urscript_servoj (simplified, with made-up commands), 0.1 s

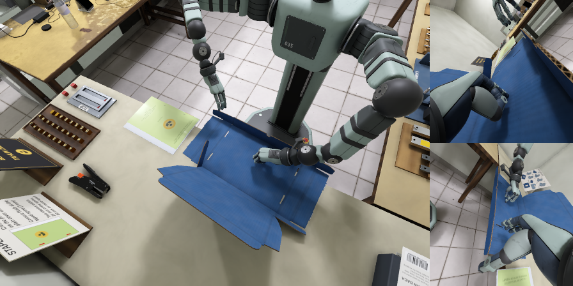R joints 94 70 85 128 50 -5 -97, 395 -177 892, 2 1 -100, 40 92 2, 81, tips 12 -10 103, 18 89 104, 3 90 105, -11 90 102. L joints 110 24 7 100 -43 -1 -82, 494 102 811, 17 -32 -93, -40 85 -36, 0, tips 18 -37 68, 14 -43 105, 5 -36 63, -9 -34 56. Torso joints 690. Base. Camera 847 232 1606, -34 -35 -87, -63 77 -6
right: servoj([1.6438, 1.2275, 1.4835, 2.2266, 0.8803, -0.0955, -1.6982])
right: rq_move(0)
right: set_thumb([0.012, -0.010, 0.103])
right: set_index([0.018, 0.089, 0.104])
right: set_middle([0.003, 0.090, 0.105])
right: set_ring([-0.011, 0.090, 0.102])
left: servoj([1.9157, 0.4171, 0.1256, 1.7514, -0.7484, -0.0235, -1.4350])
left: rq_move(255)
left: set_thumb([0.018, -0.037, 0.068])
left: set_index([0.014, -0.043, 0.105])
left: set_middle([0.005, -0.036, 0.063])
left: set_ring([-0.009, -0.034, 0.056])
set_torso([0.690])
set_base([0.000, 0.000, 0.0000])

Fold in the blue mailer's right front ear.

right: servoj([1.6292, 1.3317, 1.4663, 2.3218, 0.9088, -0.1179, -1.7694])
right: set_thumb([0.013, -0.010, 0.103])
right: set_ring([-0.010, 0.090, 0.102])
left: servoj([1.8800, 0.4002, 0.1320, 1.7256, -0.7274, -0.0182, -1.4282])
left: set_index([0.013, -0.052, 0.106])
left: set_middle([0.005, -0.037, 0.063])
left: set_ring([-0.009, -0.033, 0.056])
set_torso([0.688])
set_base([0.000, 0.000, -0.0004])
